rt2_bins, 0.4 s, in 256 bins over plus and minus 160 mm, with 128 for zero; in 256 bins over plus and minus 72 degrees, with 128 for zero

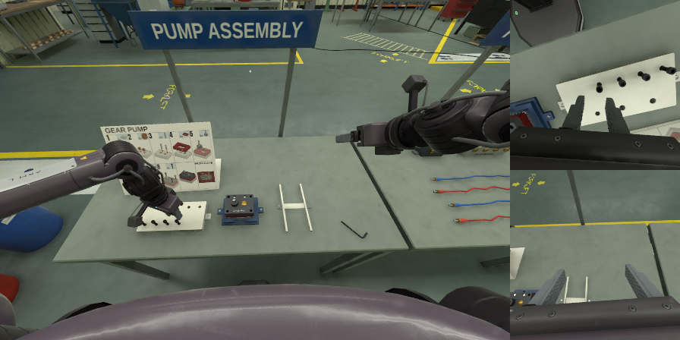R 477 -298 366, 70 6 -71, 8 -100 0, 92. L 394 275 102, 0 -2 -100, 36 93 -2, 32. Base. Camera 130 -4 675, 62 -2 -78, -4 -100 0

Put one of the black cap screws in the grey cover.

0 128 128 128 128 128 128 42 126 134 114 130 128 136 181 128 128 128
